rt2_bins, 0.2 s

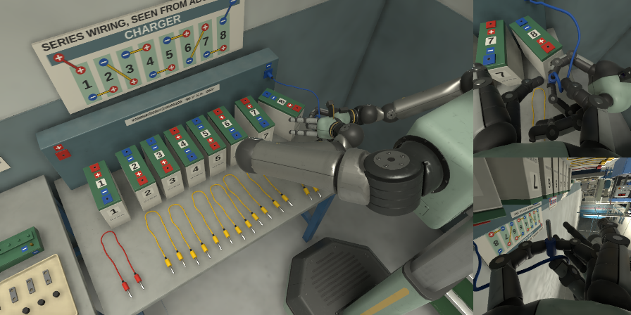R 502 3 942, 32 95 1, -95 32 -2, 10, tips 0 -17 128, 23 78 145, 0 11 130, -23 78 145. L 487 -2 960, 77 -19 -61, -29 -96 -7, 27, tips 0 24 144, 23 -101 131, 0 -21 146, -23 -101 131. Base. Camera -62 697 1918, 48 -31 -82, -52 -86 2

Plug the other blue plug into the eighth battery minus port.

0 128 128 128 128 128 128 255 128 128 128 128 128 128 128 128 128 128 128 128 133 127 124 128 128 128 197 128 128 128 128 128 128 128 128 128 128 128 128 128 128 128
